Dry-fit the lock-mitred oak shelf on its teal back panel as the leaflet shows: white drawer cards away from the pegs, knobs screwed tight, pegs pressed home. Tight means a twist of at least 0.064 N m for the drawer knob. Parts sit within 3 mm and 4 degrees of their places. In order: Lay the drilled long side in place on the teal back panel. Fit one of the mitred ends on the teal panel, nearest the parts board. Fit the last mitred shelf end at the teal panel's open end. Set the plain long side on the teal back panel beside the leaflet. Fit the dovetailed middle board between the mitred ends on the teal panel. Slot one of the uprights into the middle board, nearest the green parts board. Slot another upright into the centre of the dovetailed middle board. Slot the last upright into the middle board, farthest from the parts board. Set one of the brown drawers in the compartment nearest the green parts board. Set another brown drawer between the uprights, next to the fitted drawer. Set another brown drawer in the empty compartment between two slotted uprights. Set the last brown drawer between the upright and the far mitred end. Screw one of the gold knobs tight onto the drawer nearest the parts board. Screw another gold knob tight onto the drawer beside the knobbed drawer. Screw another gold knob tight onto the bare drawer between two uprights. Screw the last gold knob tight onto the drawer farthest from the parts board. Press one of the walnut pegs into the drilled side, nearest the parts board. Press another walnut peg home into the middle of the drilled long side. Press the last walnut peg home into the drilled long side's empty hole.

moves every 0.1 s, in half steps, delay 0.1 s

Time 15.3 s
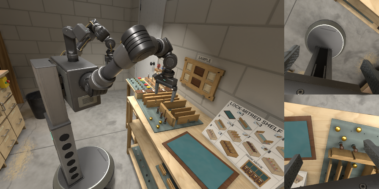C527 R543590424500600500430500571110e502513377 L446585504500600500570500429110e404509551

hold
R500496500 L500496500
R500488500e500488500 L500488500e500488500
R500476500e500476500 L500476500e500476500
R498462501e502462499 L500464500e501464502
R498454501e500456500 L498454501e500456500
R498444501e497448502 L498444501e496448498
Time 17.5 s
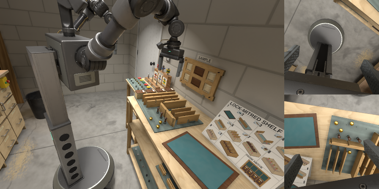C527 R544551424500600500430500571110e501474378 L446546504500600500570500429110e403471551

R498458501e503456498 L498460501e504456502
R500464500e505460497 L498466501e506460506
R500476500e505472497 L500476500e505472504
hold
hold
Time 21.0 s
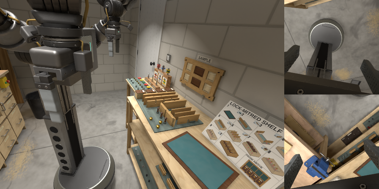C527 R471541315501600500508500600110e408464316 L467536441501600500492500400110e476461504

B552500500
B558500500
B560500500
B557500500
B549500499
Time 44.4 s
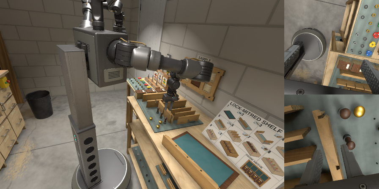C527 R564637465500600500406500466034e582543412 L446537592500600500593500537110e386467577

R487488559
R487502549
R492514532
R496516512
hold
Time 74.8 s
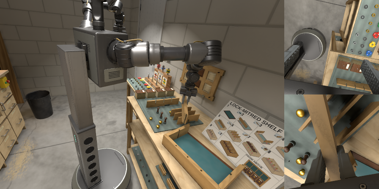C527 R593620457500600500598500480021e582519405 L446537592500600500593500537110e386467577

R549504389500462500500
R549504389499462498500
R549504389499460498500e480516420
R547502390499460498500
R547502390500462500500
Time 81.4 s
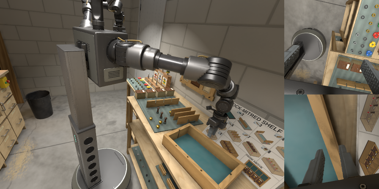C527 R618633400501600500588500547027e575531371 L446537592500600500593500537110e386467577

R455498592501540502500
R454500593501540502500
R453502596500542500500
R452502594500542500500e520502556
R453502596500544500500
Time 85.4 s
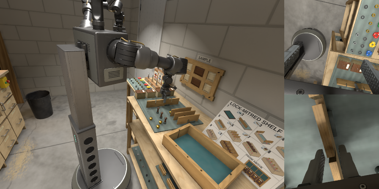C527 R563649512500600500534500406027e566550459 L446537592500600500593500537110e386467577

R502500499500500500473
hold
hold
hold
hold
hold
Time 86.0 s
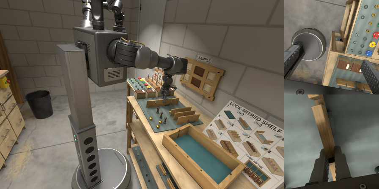C527 R563649512500600500534500406012e566550458 L446537592500600500593500537110e386467577

R497488499
R497470499
R499444498
R501422494501502502500
R507414474501508502500
R514420445498516501500e537436447
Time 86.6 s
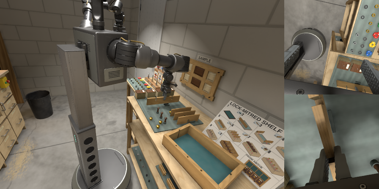C527 R563640511500600500533500406012e569545456 L446537592500600500593500537110e386467577

R523438415498524501500e543444424
R527456396500528500500e544448406
R529472385500532500500e539458392
R530482382500532500500e532468390
R530488382498534501500
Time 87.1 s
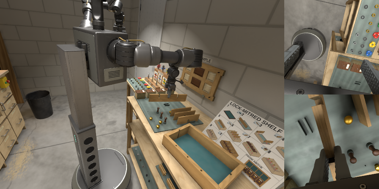C527 R568626492501600501514501401012e579532437 L446537592500600500593500537110e386467577

R530492382498534501500
R529492385498532501500
R530494382500532500500
R530494382500534500500
R530494382500534500500e491494381
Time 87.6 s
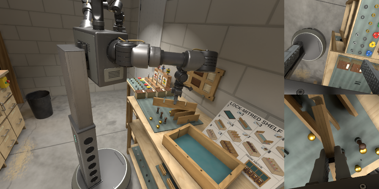C527 R576624463500600500486500401012e583530408 L446537592500600500593500537110e386467577

R531494384498534501500e485492387
R531494384500532500500e476494384
R530494382500534500500e469498384
R528494383500532500500e460498390
R530494382498534501500
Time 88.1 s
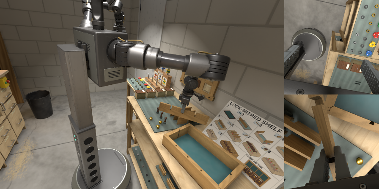C527 R583622437500600501461501408012e578529379 L446537592500600500593500537110e386467577

R530494382498534501500
R531494384499534498500
R531494384499532498500
R530496386500532500500
R528500390500532500500
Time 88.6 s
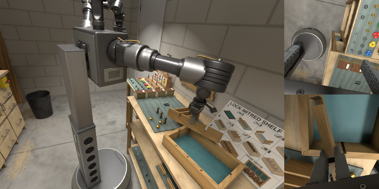C527 R591621406500600500434500424012e566530356 L446537592500600500593500537110e386467577

R527510396500530500500
R525520407499526498500
R520530425499522498500
R511536452499514498500
R504530478
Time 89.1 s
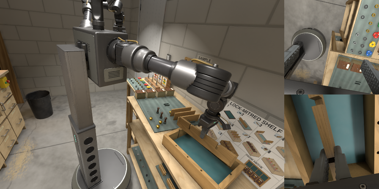C527 R598625382500600501418500442012e557531344 L446537592500600500593500537110e386467577

R502514492500502500500
R500502500
hold
hold
hold
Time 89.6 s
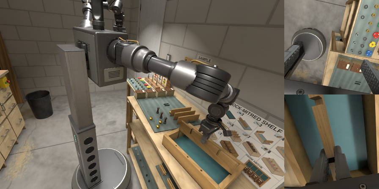C527 R599629379500600501417500445012e557532344 L446537592500600500593500537110e386467577

R499504498
R499508498
R500510500
R501508502
R500510500
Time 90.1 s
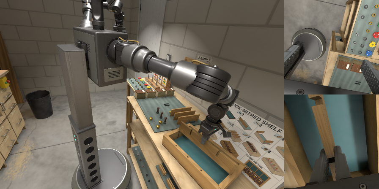C527 R599631379500600501417500445012e557532344 L446537592500600500593500537110e386467577

R498508501
R498506501
hold
hold
R500498500498500501500
hold
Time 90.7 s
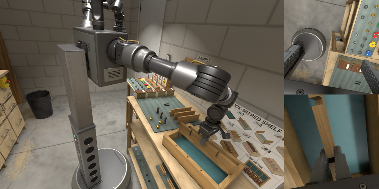C527 R599632379500600501417500445012e558532345 L446537592500600500593500537110e386467577

hold
hold
R499516498
R500534500
R500548500
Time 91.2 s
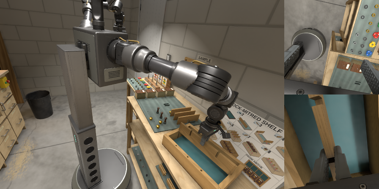C527 R599633379500600500417500445012e558533346 L446537592500600500593500537110e386467577

R500550500
R500546500
R500540500
R500530500
R500522500
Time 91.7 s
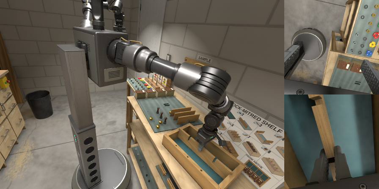C527 R599645379499600500417499445012e562536350 L446537592500600500593500537110e386467577

R500512500
hold
R500500500
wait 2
R500502500500500500510
R500502500500500500508
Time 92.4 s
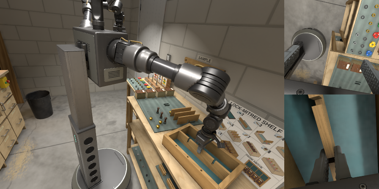C527 R599648379500600500417500445012e563537351 L446537592500600500593500537110e386467577

hold
hold
R499488498
R499470498
R499450503502498499500
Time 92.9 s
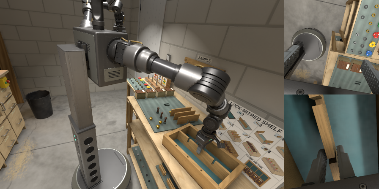C527 R599648379500600500417500445020e563537351 L446537592500600500593500537110e386467577

R501436512502496499500
R500440529500490500500
R502454554500480500500
R503474580500472500500e533492536
R505488595498466501500
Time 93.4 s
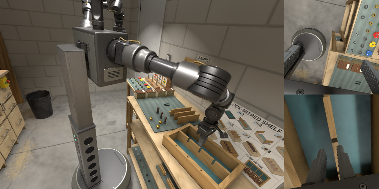C527 R599636382500600500419500441020e561533348 L446537592500600500593500537110e386467577

R506494607498462501500
R504500608500460500500
R504500610500460500500
R502500609500460500500
R504500610500460500500
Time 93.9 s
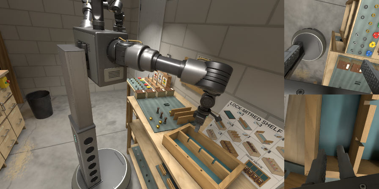C527 R600633409500600500444500417020e572533364 L446537592500600500593500537110e386467577

R504502610500460500500
R505502609500460500500e534496598
R505502609500460500500
R504500610502460499500
R502500609500460500500
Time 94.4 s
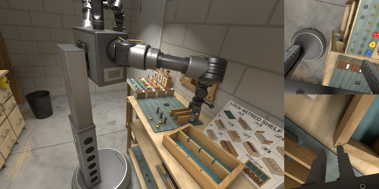C527 R601634436500600499475500403020e580533388 L446537592500600500593500537110e386467577

R504500610500458500500
R505500609500458500500
R504502608502460499500
R504502603500464500500
R503506594500466500500
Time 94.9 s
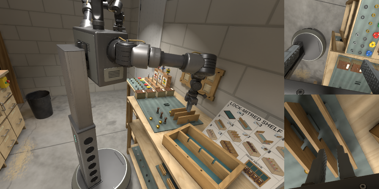C527 R602634462500600500509500400020e583534413 L446537592500600500593500537110e386467577

R503510584500470500500
R503518565502476499500
R503524548502482499500
R502524525500490500500
R501514509500496500500
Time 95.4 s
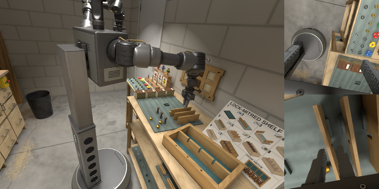C527 R602637481500600500532500405020e580537433 L446537592500600500593500537110e386467577

R501504502
hold
hold
R498510501
R500524500
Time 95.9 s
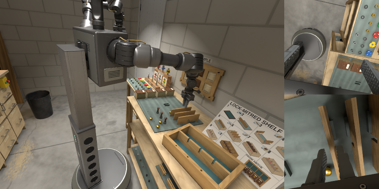C527 R602639482500600500534500406020e579538435 L446537592500600500593500537110e386467577

R500534500
R502536499
R499534498
R499528498
R499516498
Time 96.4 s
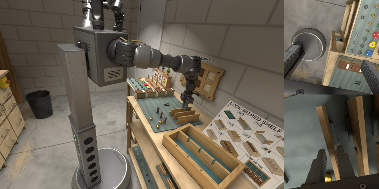C527 R602646483500600500534500406020e577544437 L446537592500600500593500537110e386467577

R500506500
hold
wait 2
R500500500500500500480
hold
hold
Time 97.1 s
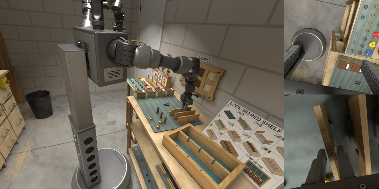C527 R602649482500600500534500406019e577545437 L446537592500600500593500537110e386467577

hold
hold
hold
R500488500
R500470500
R499444496
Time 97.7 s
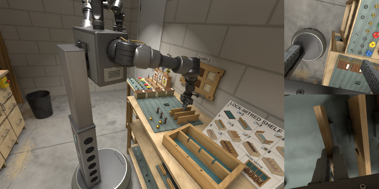C527 R602648483500600500534500406007e577545437 L446537592500600500593500537110e386467577

R498418489e515438468
R495404474500498500500e520428453
R492402452500496500500e520426432
R491416429501494502500e517436410
R490434408501492502500
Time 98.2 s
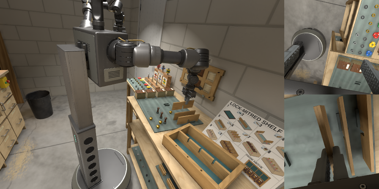C527 R601627476501600500535500406007e581531428 L446537592500600500593500537110e386467577

R486456392498492501500
R485472387498490501500
R485488383498490501500
R485498383498490501500
R485504383500490500500
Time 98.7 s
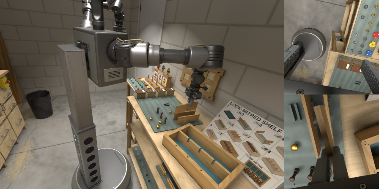C527 R598619450500600500543500410007e582523401 L446537592500600500593500537110e386467577

R485508383500490500500
R485510383500492500500
R485512383498492501500
R484512386498490501500e459506402
R485512395500490500500
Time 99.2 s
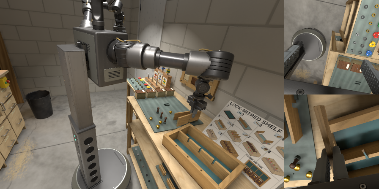C527 R595621422500600500549500413007e576525373 L446537592500600500593500537110e386467577

R486514403500492500500
R488520417500494500500
R492524433498496501500
R495530453498496501500
R497526473
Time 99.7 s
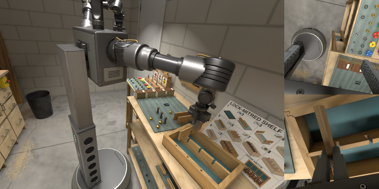C527 R592626401500600500555500416007e566528355 L446537592500600500593500537110e386467577

hold
hold
hold
R500498500
R500500500
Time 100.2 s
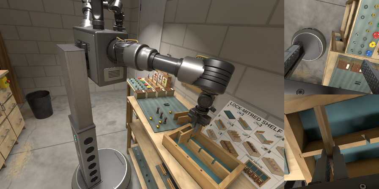C527 R592629399500600500555500417007e565529353 L446537592500600500593500537110e386467577

R500504500
R501510502
R501512502
R500512500
R500510500502500499500
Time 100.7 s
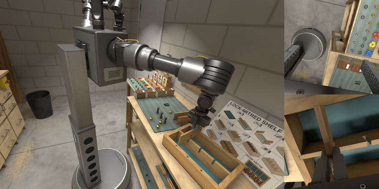C527 R592631399500600500555500417007e565530354 L446537592500600500593500537110e386467577

R500510500
R500512500
R499512498
R500512500e502508503
R500512500e502510503
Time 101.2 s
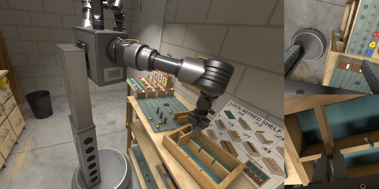C527 R592634399500600500555500417007e566530355 L446537592500600500593500537110e386467577

R498512501e498512501
R498510501e501510502
R499512498
R500512500
R500512500
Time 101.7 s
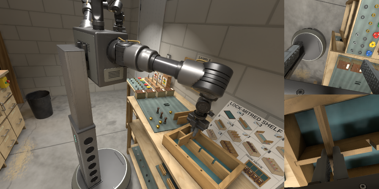C527 R592637398500600500555500417007e566533355 L446537592500600500593500537110e386467577

R501510502
R500512500
R500512500
R500512500
R500510500
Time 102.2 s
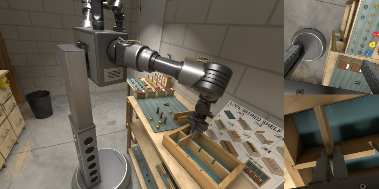C527 R592640399500600500555500417007e567534356 L446537592500600500593500537110e386467577

hold
hold
R500500500
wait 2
R500512500
R500524500
R501528502
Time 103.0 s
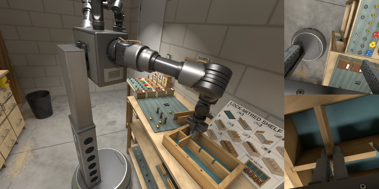C527 R592641399500600500555500417007e567534357 L446537592500600500593500537110e386467577

R501524502
R499520503
R500516500500500500500
R500510500
hold
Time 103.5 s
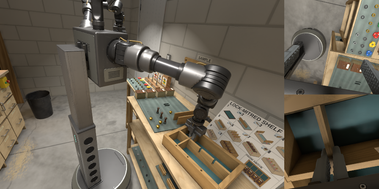C527 R592648399500600500555500417007e569536360 L446537592500600500593500537110e386467577

hold
R500502500500500500513
hold
hold
hold
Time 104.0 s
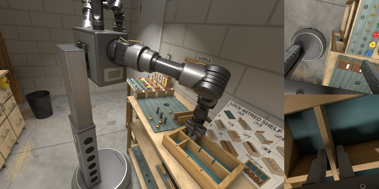C527 R592648399500600500555500417020e569537360 L446537592500600500593500537110e386467577

R500488500
R500468500
R501448504
R501436512500502500500
R502440535500504500500
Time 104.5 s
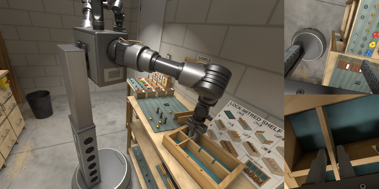C527 R592645399500600500555500417020e568535358 L446537592500600500593500537110e386467577

R504456560500506500500
R506476589498508501500
R509490607498510501500
R508496617500512500500
R507498620500512500500e545498607
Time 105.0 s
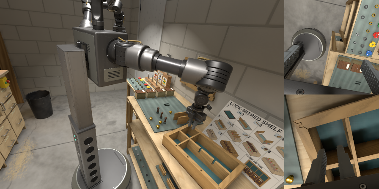C527 R593634415500600500551500414020e573533367 L446537592500600500593500537110e386467577

R507500623500512500500
R507500623500512500500
R507502620500512500500
R508502617500512500500
R507506605500510500500
